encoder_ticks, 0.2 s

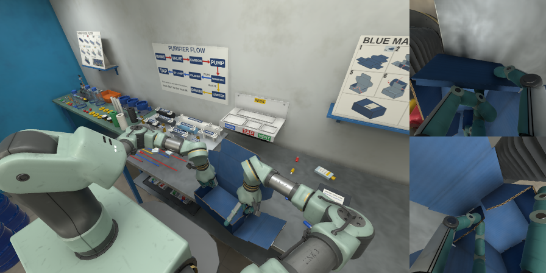R joints 77 29 -90 105 -131 105 122, 445 -100 64, -8 3 -100, -18 98 4, 65, tips 0 -2 143, 93 54 132, -7 10 140. L joints 78 33 -93 110 -136 91 85, 474 100 59, 12 -11 -99, 84 54 4, 29, tips 0 42 144, -19 7 93, 3 5 132. Torso joints 395. Base. Camera 22 -253 784, 63 50 -59, 57 -82 -8
2923,2379,1025,3241,560,3240,3439,65,0,-2,143,93,54,132,-7,10,140,2931,2424,988,3302,497,3086,3010,29,0,42,144,-19,7,93,3,5,132,395,0,0,2048

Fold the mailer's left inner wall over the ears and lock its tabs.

2921,2380,1023,3242,557,3238,3441,62,0,8,137,91,53,134,4,-4,130,2935,2428,990,3309,498,3088,3011,37,0,45,144,-19,7,94,10,11,124,395,0,0,2048
